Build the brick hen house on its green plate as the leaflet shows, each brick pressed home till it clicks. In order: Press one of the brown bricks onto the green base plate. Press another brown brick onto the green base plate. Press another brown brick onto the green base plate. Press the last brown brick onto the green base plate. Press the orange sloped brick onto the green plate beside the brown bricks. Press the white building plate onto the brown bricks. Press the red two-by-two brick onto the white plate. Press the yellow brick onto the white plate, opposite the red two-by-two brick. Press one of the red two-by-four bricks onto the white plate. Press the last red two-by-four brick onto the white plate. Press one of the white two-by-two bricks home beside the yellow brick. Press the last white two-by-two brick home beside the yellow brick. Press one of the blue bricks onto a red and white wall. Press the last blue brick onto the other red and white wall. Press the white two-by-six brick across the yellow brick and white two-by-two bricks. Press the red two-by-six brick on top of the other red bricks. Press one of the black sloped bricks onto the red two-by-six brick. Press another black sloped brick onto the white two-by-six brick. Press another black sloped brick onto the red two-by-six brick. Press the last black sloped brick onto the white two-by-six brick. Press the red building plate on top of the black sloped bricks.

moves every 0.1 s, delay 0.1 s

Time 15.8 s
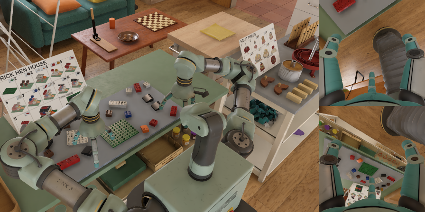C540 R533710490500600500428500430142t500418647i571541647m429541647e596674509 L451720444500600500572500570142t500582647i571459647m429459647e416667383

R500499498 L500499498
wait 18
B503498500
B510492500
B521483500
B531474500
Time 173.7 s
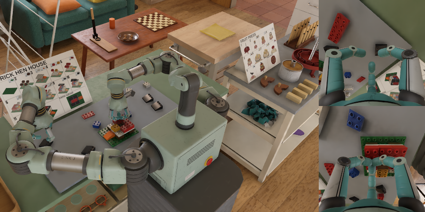C540 R463763530502600504522504402000t500493632i507504632m495504633e522699565 L388752483500600500405500468032t500524632i521488632m480488632e400703414

R502517501t500505497i492495495m508495495
R503518501t500512492i483490487m517490486
R503517501t500518486i476486477m523486476
R503517501t500518486i476487477m523486476
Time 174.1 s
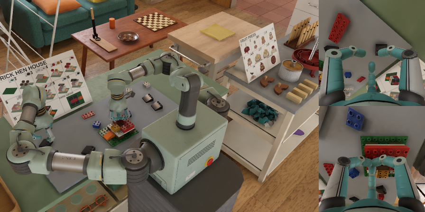C540 R463764530501600504522504402000t500494630i507503630m496503631e522700565 L388752483500600500405500468032t500524632i521488632m480488632e400703415

R503516501t500518487i476487478
R503513501m523486477
R503509501
R503505501
R503500501t500514490i480489483m520488482
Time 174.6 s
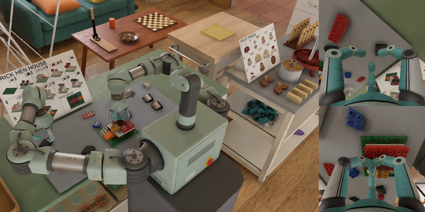C540 R463764530502600504522503402000t500494631i507503631m496503631e522700565 L388752483500600500405500468032t500524632i521488632m480488632e400704415

R503496501t500510493i485491488m516491487
R503491501t500506495i490494492m511494491
R503488500t500501498i495497497m506498496
R502486499t500499500i499499499m502500499
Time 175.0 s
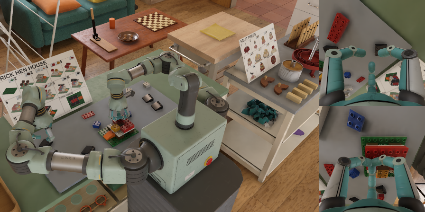C540 R463763531503600504522503402000t500493632i507503632m496503632e522699565 L388753483500600500405500468032t500524632i521488632m480488632e400703414

hold
R501495499t500500499
hold
Rt500501499
hold
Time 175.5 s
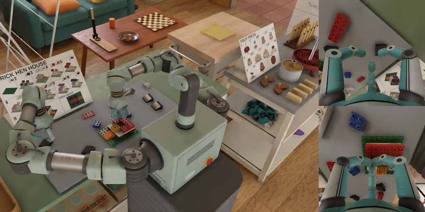C540 R464760531503600504522504402000t500491632i508503632m495504633e522697565 L388752483500600500405500468032t500524632i521488632m480488632e400703414

R502498501i498499498
R503494506500503500500t500497500i503501499m498503499
R503490513499505500500t500489500i510506500m489508500
R504488526499509500500t500484502i514508501m484510500
R505489537499512501500t500487501i512508501m485508501
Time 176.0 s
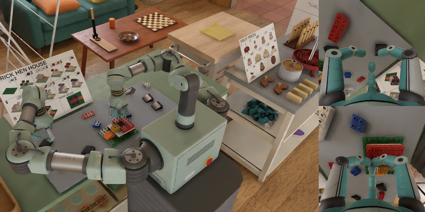C540 R464759532503600504519504402007t500487632i511504631m492506632e523696565 L388752483500600500405500468032t500524632i521488632m480488632e400703414

R506492551499515501500t500493500m491504500
R507494560499517501500
R508497567499518501500i500501500m499500500
R508499568500518501500t500501500m500499500
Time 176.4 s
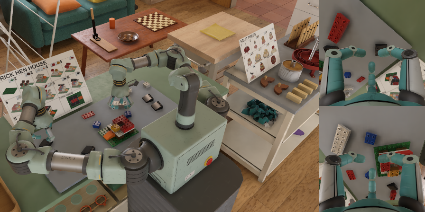C540 R465756548503600502503502400035t500475633i522512632m478514632e530695569 L388752483500600500405500468032t500524632i521488632m480488632e400703414

R508502568500518501500t500501500
R508504567500517501500m501499500
R508507567500518502500
R508510565500517502500t500501500i499500500m501499500
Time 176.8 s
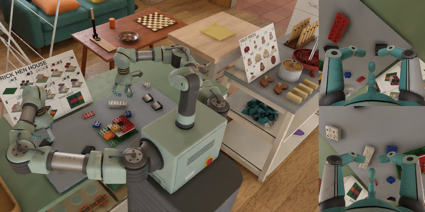C540 R467756572502600500481501402034t500475632i522512632m478513632e537696572 L388752483500600500405500468032t500524632i521488632m480488632e400703414

R507513560501517502500
R507515551501515501500
R505516538501512501500
R504516525501509501500
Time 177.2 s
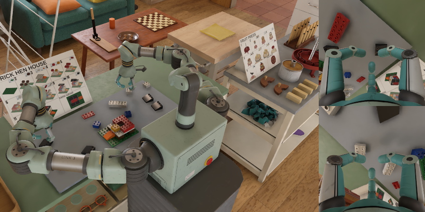C540 R469761593501600500462500408032t500476632i521512632m479512632e537699572 L388752483500600500405500468032t500524632i521488632m480488632e400703414

R502512513501505501500
R501508505
R501503501500501500500
hold
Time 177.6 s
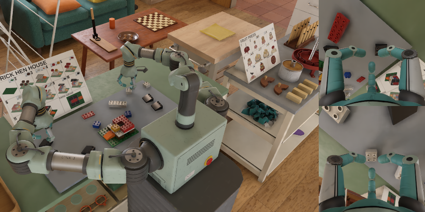C540 R470766600500600500454500411032t500476632i521512632m479512632e535703572 L388752483500600500405500468032t500524632i521488632m480488632e400703414

hold
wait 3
R501498498
hold
hold
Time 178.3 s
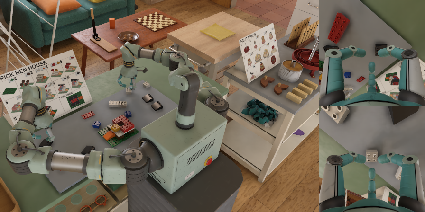C540 R470766600500600500454500411032t500476632i521512632m479512632e534703571 L388752483500600500405500468032t500524632i521488632m480488632e400703414

hold
R502505499
R502511499
R502515499
R502512499
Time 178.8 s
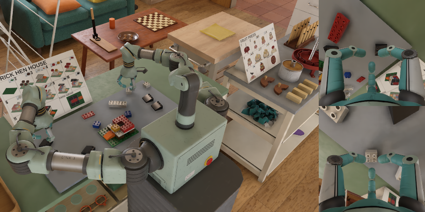C540 R470768600500600500454500411032t500476632i521512632m479512632e535704571 L388752483500600500405500468032t500524632i521488632m480488632e400703414

R501508499
R501504499
hold
R502500499
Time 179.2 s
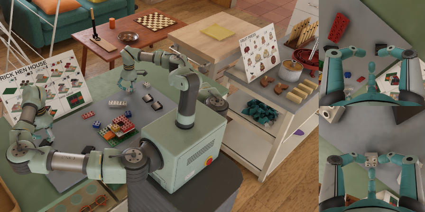C540 R470772600500600500454500411032t500476632i521512632m479512632e534706571 L388752483500600500405500468032t500524632i521488632m480488632e400703414

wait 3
Rt500503500i497498500m503498500
Rt500504500i496498500m504498500
R502498500t500504500i496497500m504498500
Rt500504500i496497500m504498500
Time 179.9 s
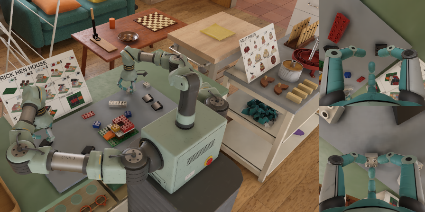C540 R470772600500600500454500411026t500479632i518511632m482510632e535706571 L388752483500600500405500468032t500524632i521488632m480488632e400703414

Rt500503500i496497500m504498500
R502499499t500499500i499500500m500499500
R502498499t500503497i494497496m505497496
R502496499t500507495i489494492m511494492
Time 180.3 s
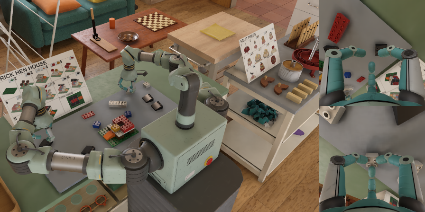C540 R470772600500600500454500411023t500480633i517509633m483509633e535706571 L388752483500600500405500468032t500524632i521488632m480488632e400703414

R501489499i490494493
R501481496501499501500t500507496
R499472488501496501500
R498466477500492501500
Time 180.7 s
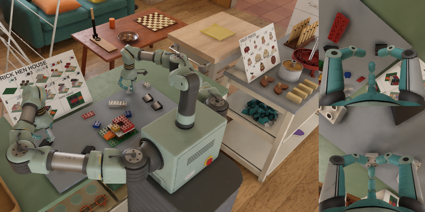C540 R470769600500600500454500411022t500481633i517509633m483509633e535705572 L388752483500600500405500468032t500524632i521488632m480488632e400703414

R494466460500488500500i489494492
R491470447500485500500t500508495
R489476437500484499500m512494492
R489481433499484500500i488493491e490492496
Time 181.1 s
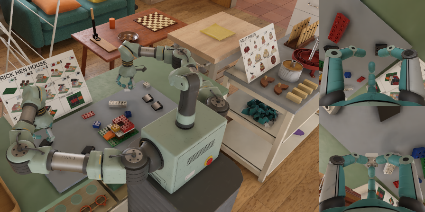C540 R468758589499600501465500406022t500481633i517509633m483509633e538698572 L388752483500600500405500468032t500524632i521488632m480488632e400703414

R488486432499484500500t500509494i486492490m514493490e487498495
R489490431499484500500t500510494m514492490 Le500504504
R488494431500484500500i486492489
R488496431500484500500
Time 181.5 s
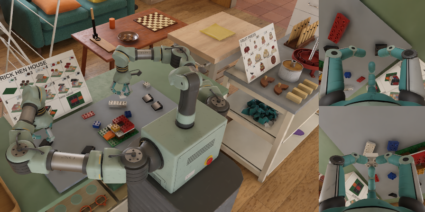C540 R464753566500600500484500401022t500481632i517509633m483509633e535695571 L388752483500600500405500468032t500524632i521488632m480488632e400703414

R488498431499484500500
R488499432499484500500
R490503437499484500500
R491505445500485500500
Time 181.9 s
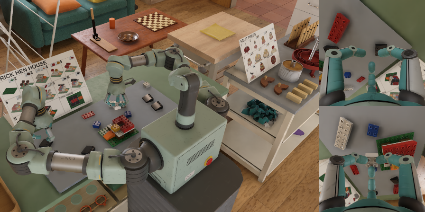C540 R459753542500600500503500400022t500481633i517509633m483509633e525695566 L388752483500600500405500468032t500524632i521488632m480488632e400704414

R494508457500488500500
R495509469500491500500
R498508482499494500500
R500505491
